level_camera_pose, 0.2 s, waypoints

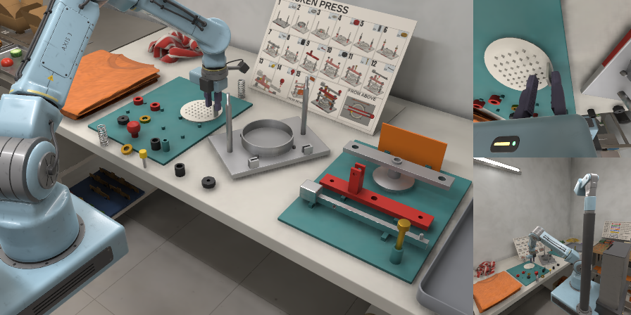R -67 680 1170, 0 100 0, 76 0 -65, 23. Base. Camera 1580, -1 59 81, 100 2 0
R483670542500600500576500435023 B500500500

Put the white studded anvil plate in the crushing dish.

R483670543500600500576500435023
